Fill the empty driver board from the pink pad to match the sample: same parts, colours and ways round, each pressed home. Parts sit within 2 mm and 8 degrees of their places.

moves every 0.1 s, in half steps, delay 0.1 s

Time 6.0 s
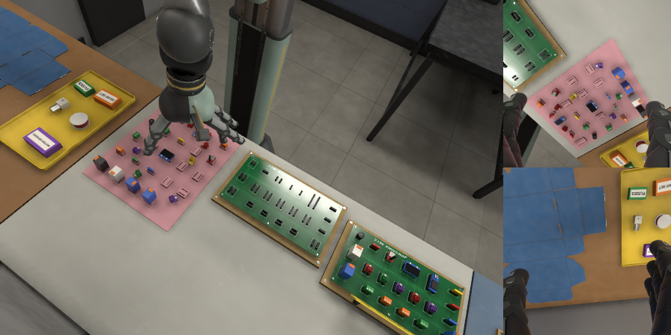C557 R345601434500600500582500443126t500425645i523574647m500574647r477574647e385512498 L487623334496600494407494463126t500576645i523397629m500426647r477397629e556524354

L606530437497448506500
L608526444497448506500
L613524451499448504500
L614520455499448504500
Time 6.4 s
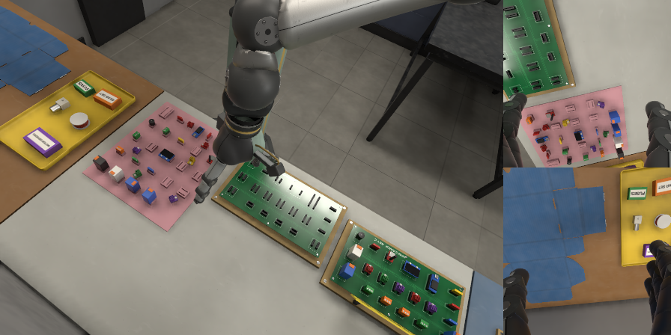C557 R345601434500600500582500443126t500425645i523574647m500574647r477574647e385512498 L510629321494599491430490430126t500576645i523397629m500426647r477397629e577535353

L614518461497450506500
L620516466499450507500e585538534
L623512472499448507500e584540542
L622508479499448507500e580552546
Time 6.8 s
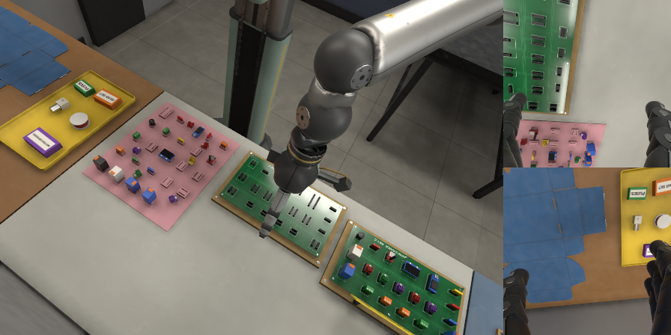C557 R345601434500600500582500443126t500425645i523574647m500574647r477574647e385512498 L532633313493599489457487410126t500576645i523397629m500426647r477397629e597544360

L622506485500448508500e576564550
L623504490500448508500
L596502496500460506500
L555498499499478501500
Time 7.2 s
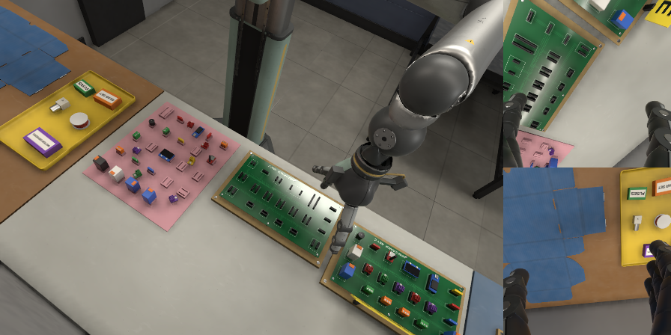C557 R346600434500600500582500443126t500425645i523574647m500574647r477574647e385512497 L562635309491599486500486401126t500576645i523397629m500426647r477397629e615558372

L530496500500488500500
L523496502500490500500
L523498502500490500500
L526498502500490500500
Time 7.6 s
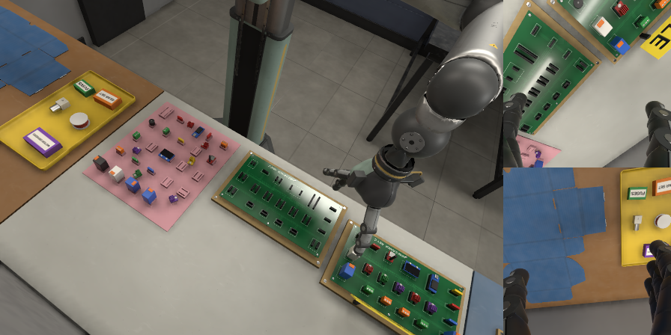C557 R345601434500600500582500443126t500425645i523574647m500574647r477574647e385512497 L569635308491599486511487401126t500576645i523397629m500426647r477397629e619562376

L527498503500490503500
L529496504500488503500e509506511
Re498498493 L528494502499488501500e509492511
L536494503499486501500e512492514
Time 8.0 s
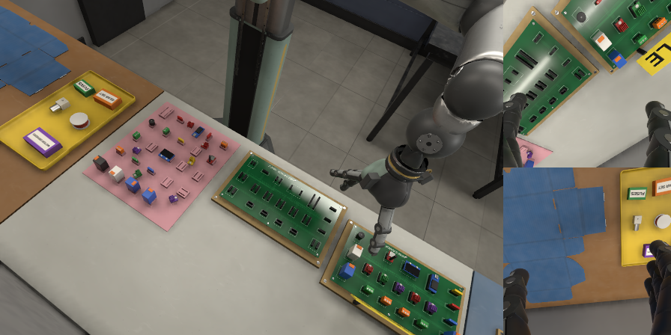C557 R346600434500600500582500443126t500425645i523574647m500574647r477574647e385512497 L575635308490598485519487403126t500576645i523397629m500426647r477397629e622564379

Re501500493 L575496507502470504500e526496534
L609490508500454508500e535500551
L627490513502448510500e535498556
Re500502494 L625488511500450511500e528484550
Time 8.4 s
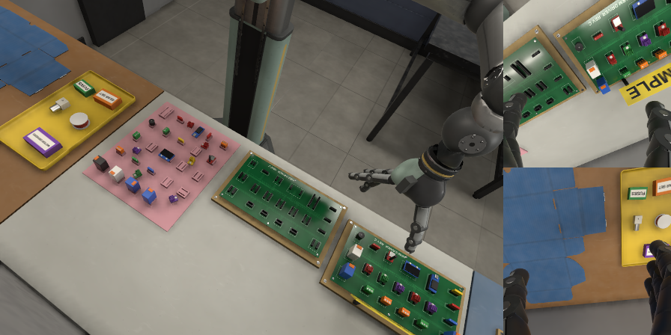C557 R345601434500600500582500442126t500425645i523574647m500574647r477574647e385511497 L592634309490598483543489411126t500576645i523397629m500426647r477397629e627564387

Re500504494 L626488510502448510500e522470544
Re500504494 L619486506502450510500e513462531
L605490501502456510500e505468515
L585494496502466507500e499474501
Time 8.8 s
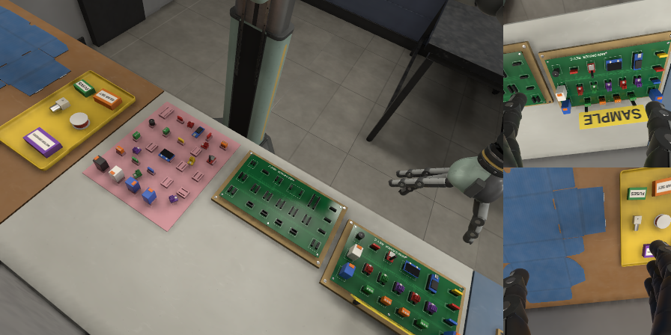C557 R346600434500600500582500443126t500425645i523574647m500574647r477574647e385512497 L619632311488597481574496433126t500576645i523397629m500426647r477397629e632558397

L565498494502474504500e497478497
L545500495500482503500e495486493
L520500499e497494494
L504498501499498499500
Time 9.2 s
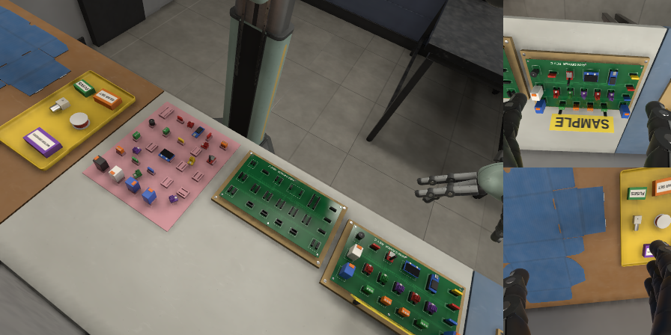C557 R346600434500600500582500443126t500425645i523574647m500574647r477574647e385512497 L631632309487597480584500446126t500576645i523397629m500426647r477397629e632554396

hold
hold
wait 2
L499498504
L497496506
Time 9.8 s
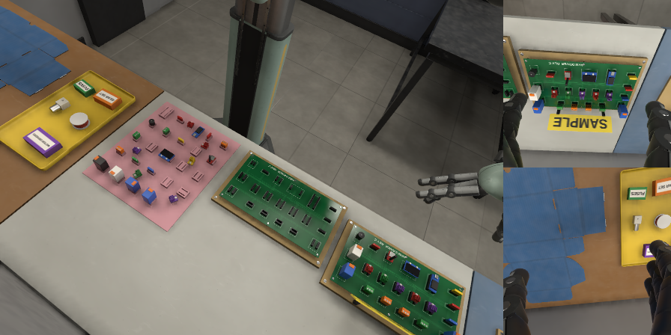C557 R346600434500600500582500443126t500425645i523574647m500574647r477574647e385512497 L632633309488597480585500447126t500576645i523397629m500426647r477397629e632553396

hold
hold
L500498503
hold
L490500508
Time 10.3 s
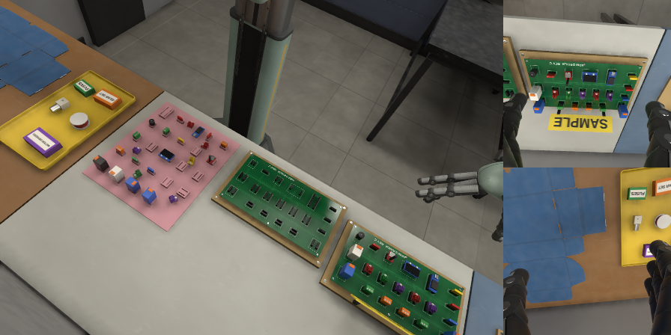C557 R346600434500600500582500443126t500425645i523574647m500574647r477574647e385512497 L631632309488597480585500447126t500576645i523397629m500426647r477397629e632553397

L474504514e502490507
L454510520501500499500e502484510
L437518527503500500500e503492511
L418522533503500500500e506502514
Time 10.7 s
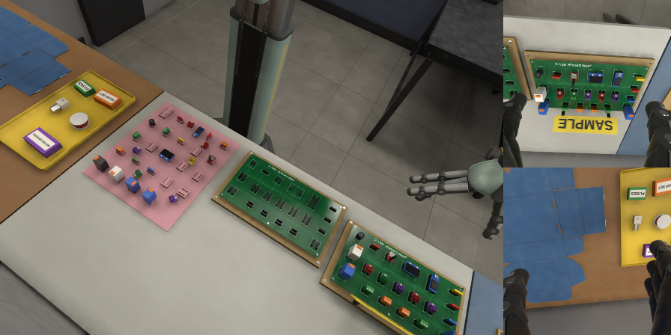C557 R346600434500600500582500443126t500425645i523574647m500574647r477574647e385512497 L626634311488597481585500447126t500576645i523397629m500426647r477397629e632551399

L398528540504500498500
L389528542
L384528543504500498500
L384522543504500498500
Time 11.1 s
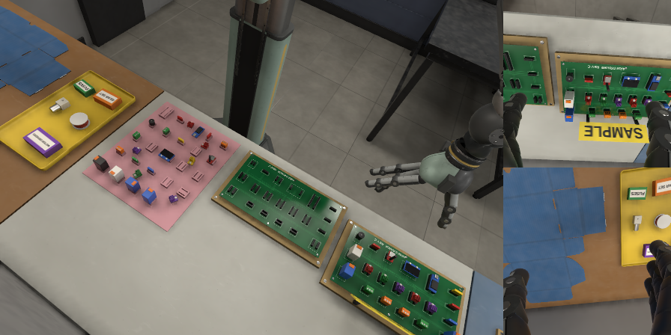C557 R346600434500600500582500443126t500425645i523574647m500574647r477574647e385512497 L606640319490598483585500447126t500576645i523397629m500426647r477397629e633552401

L385518546504500498500
L386512548504500498500
L386508550504500498500
L389504553504500498500
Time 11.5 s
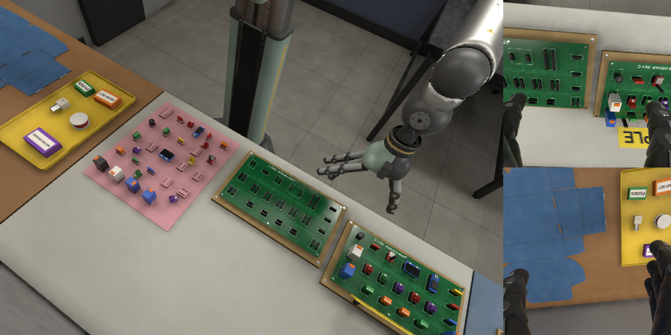C557 R346601434500600500582500443126t500425645i523574647m500574647r477574647e385512497 L580645329492599486585500447126t500576645i523397629m500426647r477397629e631554394

L388500554504500498500
L386498556504500498500
L388496557506500500500
L413494548
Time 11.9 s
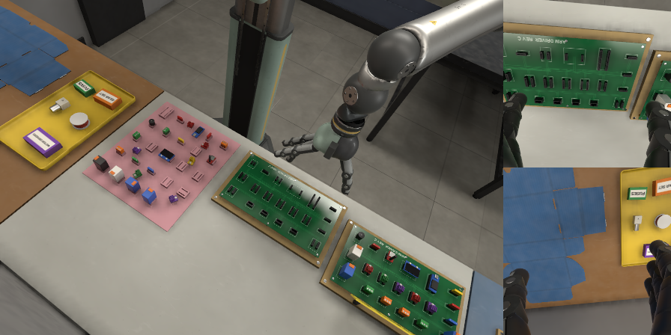C557 R345601434500600500582500443126t500425645i523574647m500574647r477574647e385512497 L556645340494599489585500448126t500576645i523397629m500426647r477397629e624560382

L448494531503500500500e466518458
Re500498494 L470496521e475496471
L475496518e478492474
Re500504494 L472494518e475490474
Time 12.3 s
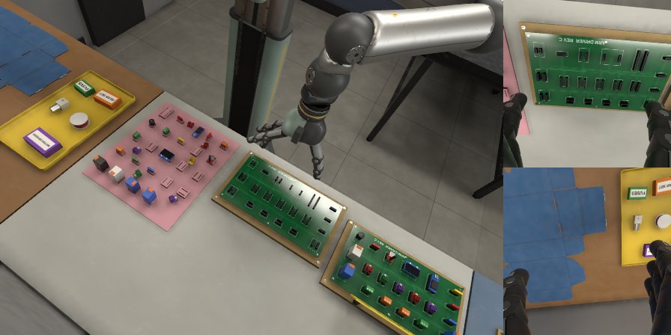C557 R345601434500600500582500443126t500425645i523574647m500574647r477574647e385511497 L542644347494599491585500448126t500576645i523397629m500426647r477397629e616564372

L474496517501500499500e475492477
L474496517e475494477
L475496518e476492478
L462494527503500500500e462488468
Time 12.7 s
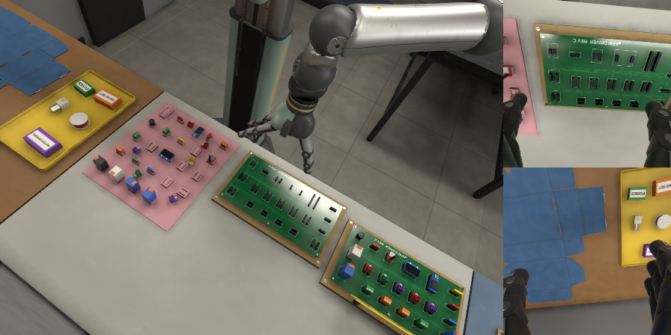C557 R345601434500600500582500443126t500425645i523574647m500574647r477574647e385512497 L536644351495600491585500448126t500576645i523397629m500426647r477397629e611562367

L429488548504500498500e424474441
L404484564504500498500e389448428
L394482571504502498500e364424435
L397480574506500497500e352408451
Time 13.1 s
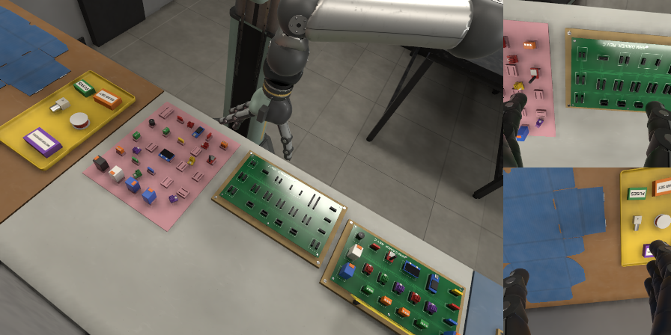C557 R346600434500600500582500443126t500425645i523574647m500574647r477574647e385511497 L522642360496600493585500448126t500576645i523397629m500426647r477397629e595556356

L404478575506500497500e354416470
L404476575506500500500e356442485
L404478575506500500500e362466493
L410480569506500500500e376480503
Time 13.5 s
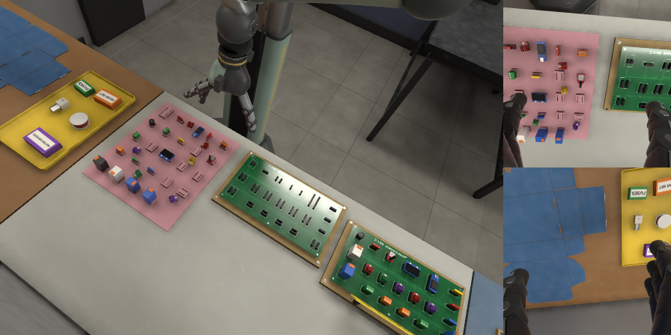C557 R345601434500600500582500443126t500425645i523574647m500574647r477574647e385512497 L500637375498600496585499448126t500576645i523397629m500426647r477397629e563539349

L422486556506500500500e399488510
L435490544
L455492532503500500500
L474494520
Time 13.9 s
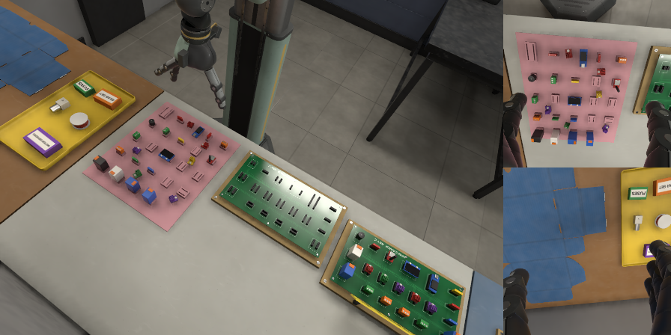C557 R345601434500600500582500443126t500425645i523574647m500574647r477574647e385512497 L482634388500600499585500448126t500576645i523397629m500426647r477397629e539535351

L489496509
hold
hold
hold
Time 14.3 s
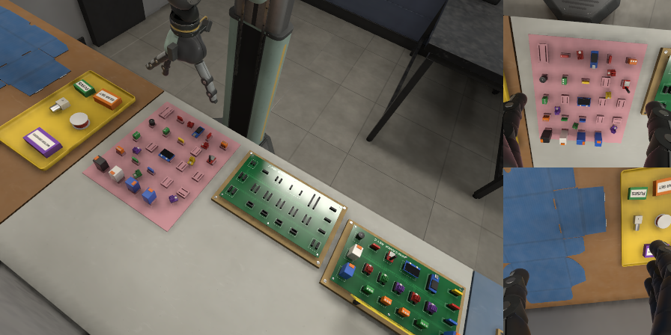C557 R345601434500600500582500443126t500425645i523574647m500574647r477574647e385512497 L478633391500600500585500448126t500576645i523397629m500426647r477397629e534535352

hold
L504500498
hold
L506500500
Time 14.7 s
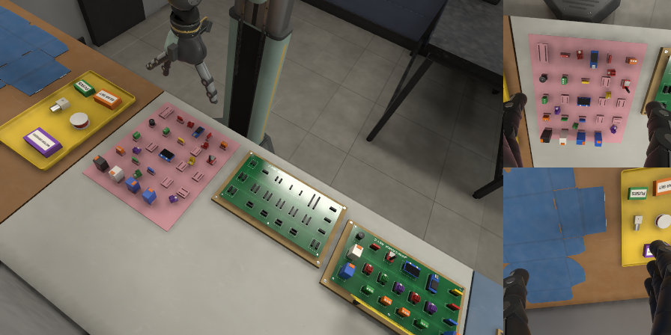C557 R345601434500600500582500443126t500425645i523574647m500574647r477574647e385512497 L478634391500600500585500448126t500576645i523397629m500426647r477397629e535535352

hold
hold
L491498498500514500500t500499500m500502500
L478498494500530500500t500495500m500505500
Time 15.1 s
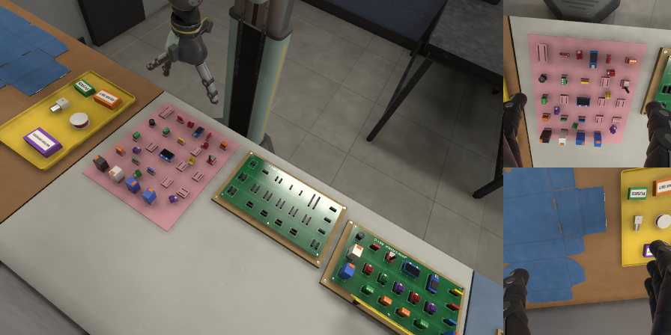C557 R345601434500600500582500443126t500425645i523574647m500574647r477574647e385512497 L478634390500600500585500447126t500576645i523397629m500426647r477397629e535535351

L463500490501544499500t500492500m500508500
L450500489503552500500t500490500m500510500
L434498483501556501500t500490500m500510500e454490518
L421500479501558501500t500491500m500511500
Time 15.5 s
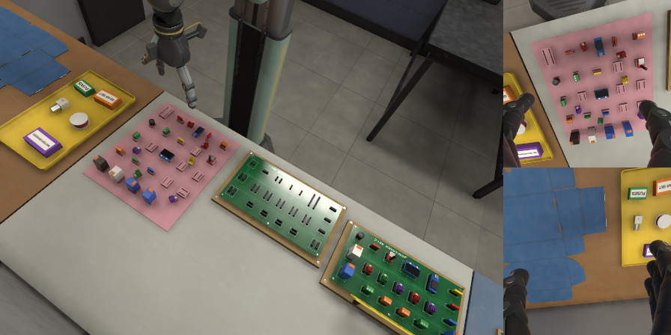C557 R345601434500600500582500443126t500425645i523574647m500574647r477574647e385512497 L469634388501600502561501421113t500567645i523397629m500436647r477397629e529535353

L411512478501558501500t500492500m500511500
L407530477501558501500t500494500m500511500
L421556479501558501500t500494500m500511500
L440578486501558501500t500494499m500511500e432538527
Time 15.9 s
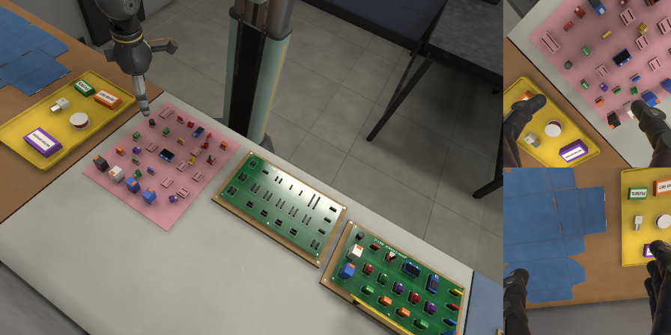C557 R345601434500600500582500443126t500425645i523574647m500574647r477574647e385512497 L449638383502600503522502403092t500558646i523397629m500449647r477397629e515535359

L460592490503558503500t500493499m500511500
L477594495503558503500t500492499m500512500
L491588498503558503500t500491500m500512500
L499574499502556504500t500491500m500512500
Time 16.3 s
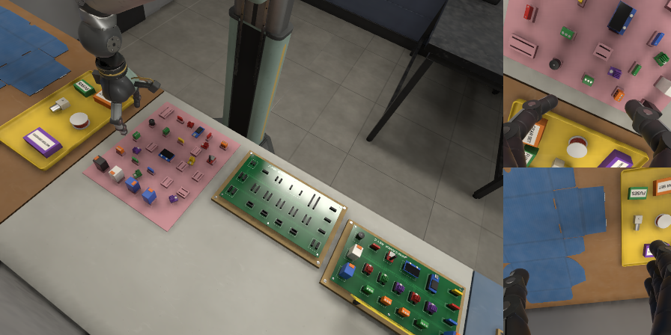C557 R345601434500600500582500443126t500425645i523574647m500574647r477574647e385512498 L441656381503600504484505401074t500552645i523397629m500460647r477397629e502545364

L501560501502548504500t500491500m500512500
L501542501500534503500t500491500m500512500
L501528501501520501500t500491500m500506500
L503516500t500490500m500505500
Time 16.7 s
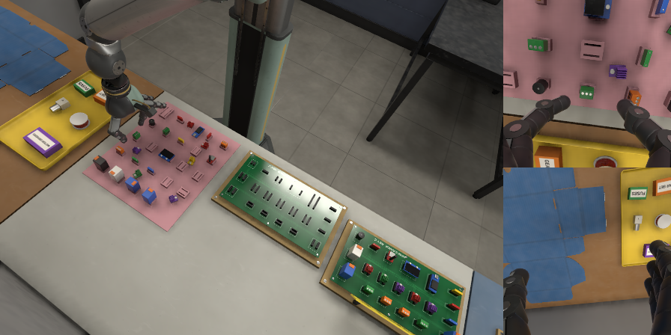C557 R345601434500600500582500443126t500425645i523574647m500574647r477574647e385512498 L440670381503600504449505414048t500541645i523397629m500475647r477397629e497552366

L504508501t500489500
Lt500488500
hold
Lt500493498i500502502m500511496r500502502
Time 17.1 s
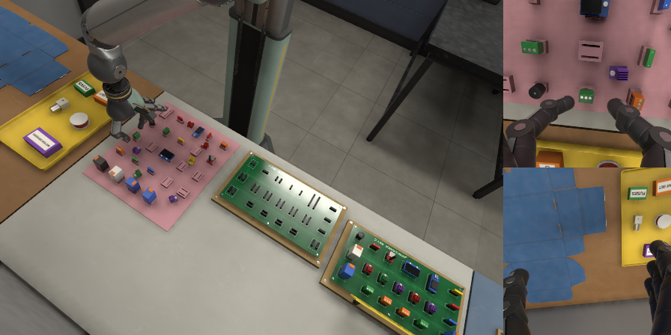C557 R345601434500600500582500443126t500425645i523574647m500574647r477574647e385512498 L440672381503600505448506415034t500530645i523397629m500479647r477397629e497554366

Lt500499500i500501500m500500499r500501500
Lt500497500m500498500
L503504503t500495499m500503499
L503512506499502499500t500488497i500501501m500515495r500501501
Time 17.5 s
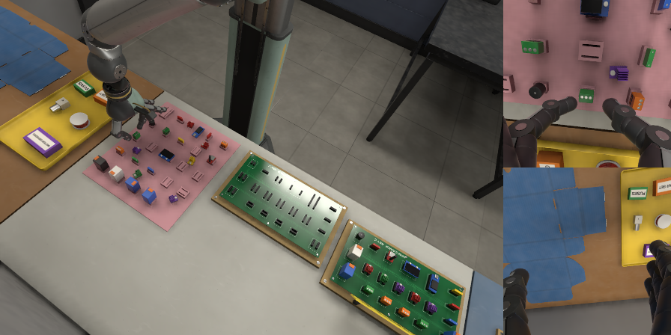C557 R345601434500600500582500443126t500425645i523574647m500574647r477574647e385512498 L440672381503600505448506415028t500526645i523401632m500480646r477401632e497554366

L503516506t500498500i500496496m500498501r500496496
L502516504i500497498r500497498
L503516503i500496496r500496496
L504514501i500496496r500496496e501524496
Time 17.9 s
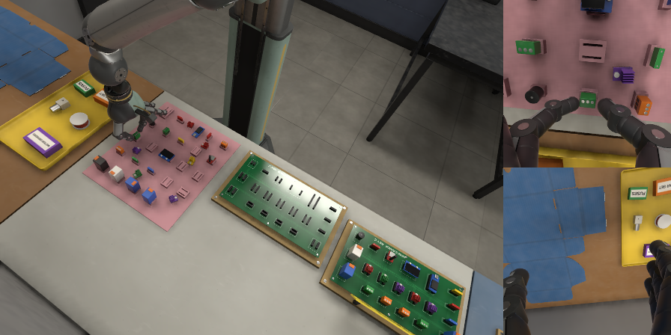C557 R345601434500600500582500443126t500425645i523574647m500574647r477574647e385512498 L439676382504600504447506415022t500521644i523401632m500482646r477401632e495556367

L503508500i500497497r500497497e503522494
hold
hold
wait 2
Lt500499500m500502500
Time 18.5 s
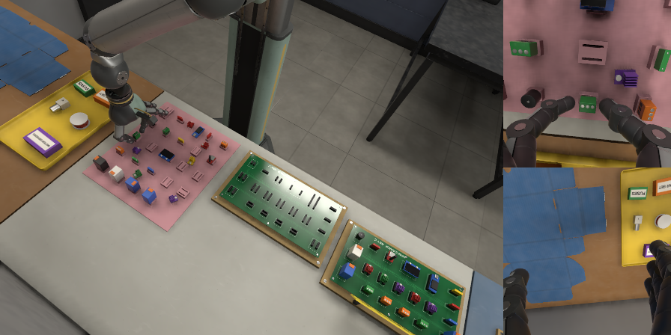C557 R345601434500600500582500443126t500425645i523574647m500574647r477574647e385512498 L440677382504600504447506415026t500523645i523397629m500479647r477397629e496559366

Lt500496500m500505500
hold
Lt500496500m500505500
Lt500496500m500505500
Lt500496500m500505500
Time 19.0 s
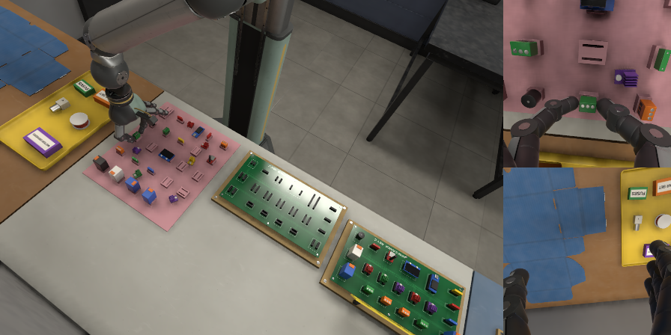C557 R345601434500600500582500443126t500425645i523574647m500574647r477574647e385511498 L440677382504600504447506415018t500519645i523397629m500484647r477397629e496559366

Lt500501500m500501499
Lt500493497i500503502m500513494r500503502
Lt500485493i500506505m500525487r500506505
Lt500478490i500506505m500531483r500506505
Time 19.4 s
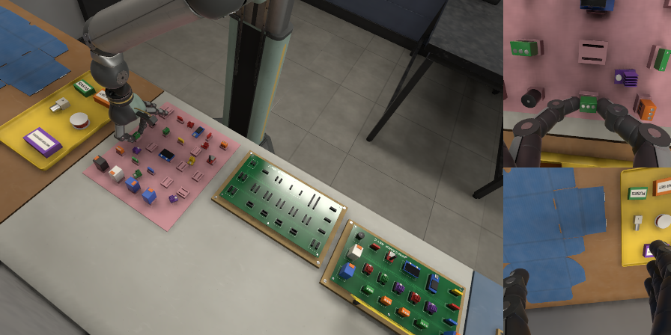C557 R345601434500600500582500443126t500425645i523574647m500574647r477574647e385511498 L440677382504600504447506415015t500518645i523398629m500486646r477398629e496559366

L503498500i500506505m500529484r500506505
L503492500i500506505r500506505
L503484500i500507505m500529484r500507505
L506474500i500507504r500507504
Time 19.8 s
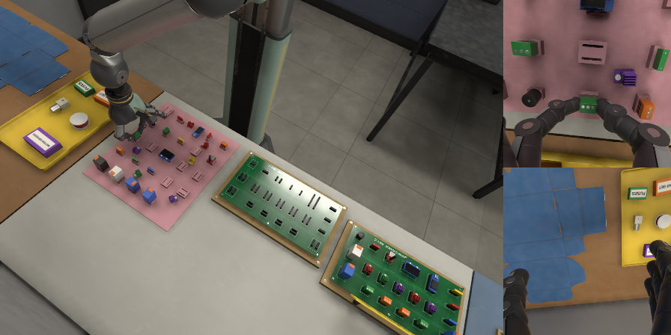C557 R345601434500600500582500443126t500425645i523574647m500574647r477574647e385511498 L440677382504600504447506415012t500517644i523405635m500487645r477405635e496559366

L511466497500502500500i500507504r500507504
L525462488500512500500i500507504r500507504
L541464476500524500500i500507504r500507504
L563470463501538501500e551468468
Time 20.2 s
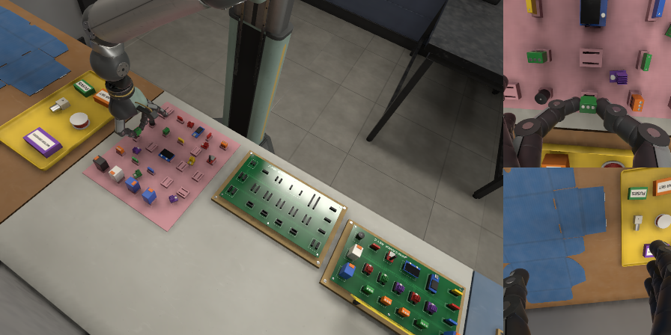C557 R345601434500600500582500443126t500425645i523574647m500574647r477574647e385511498 L443669380504600504442506419012t500517644i523414641m500487645r477414641e499554364

L581480453501546501500i500507503r500507503e566478460
L597490445500550500500e576486458
L605496439500550500500e590500455
L608498439500550500500e604512454
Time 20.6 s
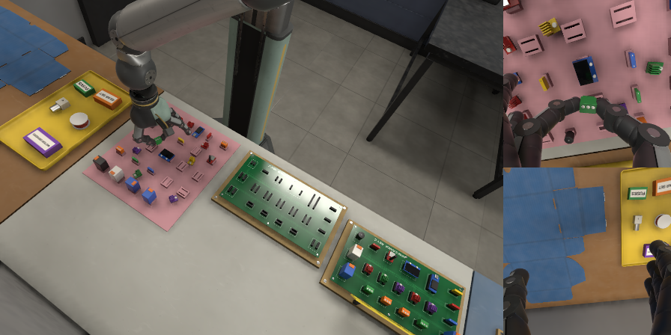C557 R345601434500600500582500443126t500425645i523574647m500574647r477574647e385512498 L458666370505600503421505439012t500517644i523421644m500487645r477421644e513548356

L608500439500550500500e605518463
L609500437499552499500e609524470
L610500436499552499500e612520478
L609500437500550500500e618524486
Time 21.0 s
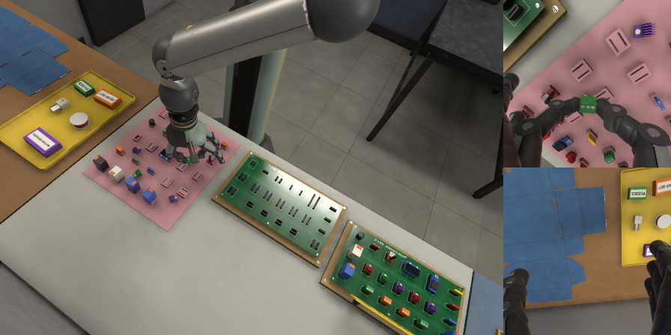C557 R345601434500600500582500443126t500425645i523574647m500574647r477574647e385512498 L484666355506600500403505478012t500517644i523422644m500487645r477422644e538551347

L608498439501550499500e619528495
L606498440501552499500e611526504
L598500443500552500500e595516511
L587502449499552499500
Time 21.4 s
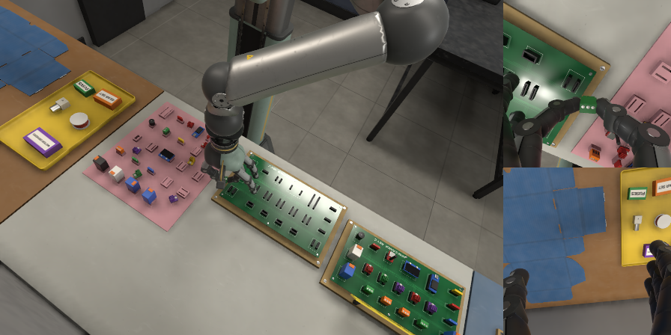C557 R345600434500600500582500443126t500425645i523574647m500574647r477574647e385511498 L507666341506600499401506516012t500517644i523422644m500487645r477422644e564556346

L573500459499550499500e567508515
L557502468500542500500e550514513
L543506477500530500500e532514510
L523510486499516499500
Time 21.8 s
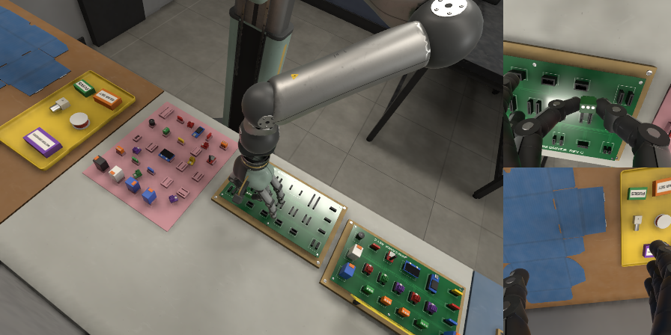C557 R345600434500600500582500443126t500425645i523574647m500574647r477574647e385512497 L522667332505600497412506548012t500517644i523422644m500487645r477422644e580558349

L508514497
hold
L500502503500500500500
hold
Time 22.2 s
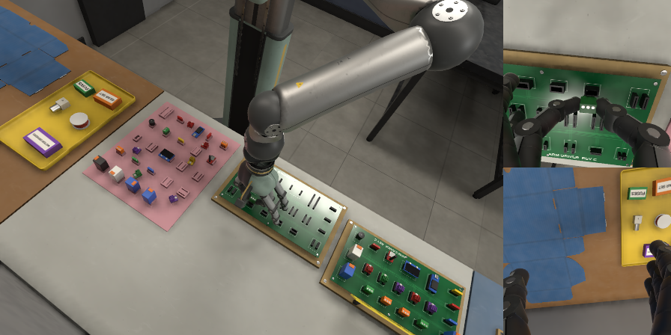C557 R345601434500600500582500443126t500425645i523574647m500574647r477574647e385512497 L524669331505600497415506552012t500517644i523422644m500487645r477422644e581559350

hold
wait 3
L499498501
hold
hold
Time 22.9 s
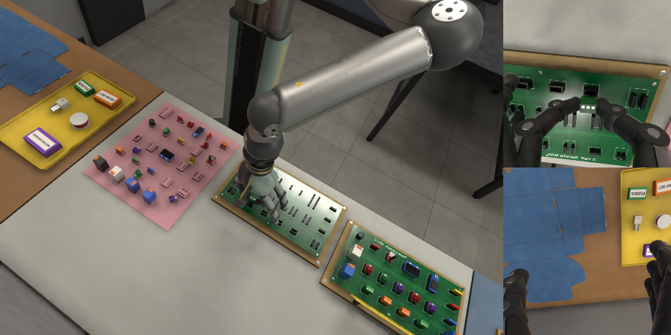C557 R345601434500600500582500443126t500425645i523574647m500574647r477574647e385512497 L523669331505600497415506552012t500517644i523422644m500487645r477422644e581559350

hold
L500498500500502503500
L497500497i500501501m500528485
L496502496500502503500
L497506500
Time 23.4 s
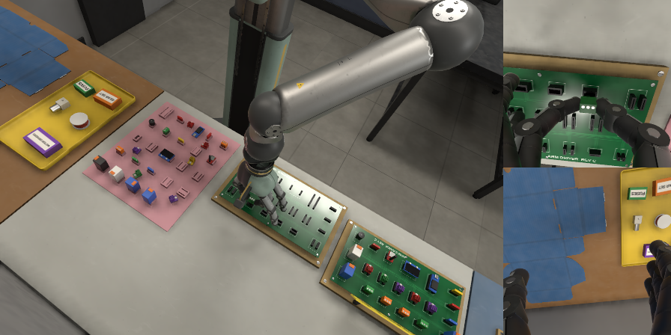C557 R345601434500600500582500443126t500425645i523574647m500574647r477574647e385512497 L523669331504600497415505553012t500517644i523422645m500487645r477422644e581559350

L500510503
L501510501
L501510501
L503514503
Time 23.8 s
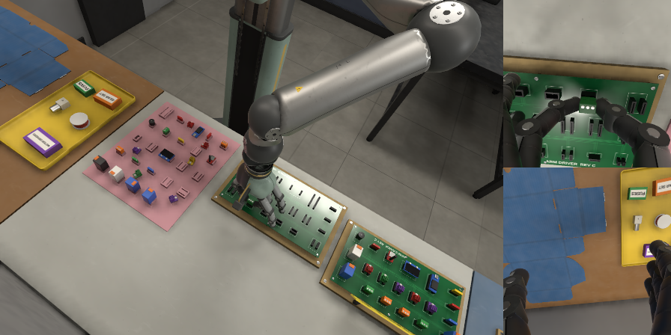C557 R345601434500600500582500443126t500425645i523574647m500574647r477574647e385512497 L523671330503600497415505553011t500516644i523423645m500487645r477422644e581560350

L504518501
L506518503
L506518503
L506520503
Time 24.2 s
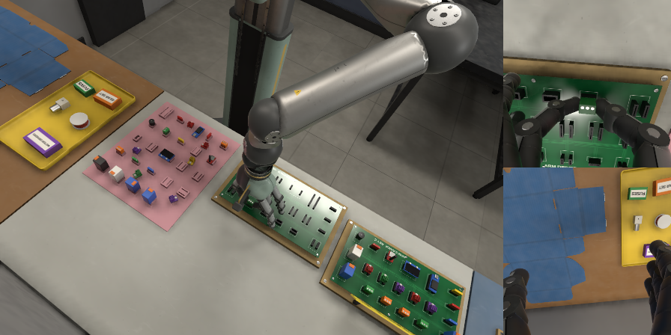C557 R345601434500600500582500443126t500425645i523574647m500574647r477574647e385512497 L523673331503600497415505553011t500516644i523423645m500487645r477422644e581561350

L506524503
L503500500500500500500t500482492m500530484
hold
hold
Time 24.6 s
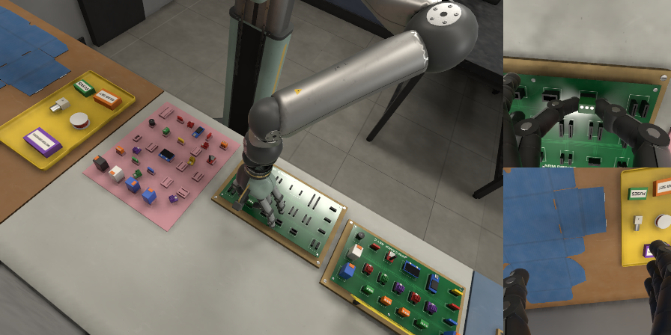C557 R345601434500600499582500443126t500425645i523574647m500574647r477574647e385512497 L522673331503600496415505553012t500515643i523423645m500486645r477422644e581561350

hold
hold
hold
L501500501
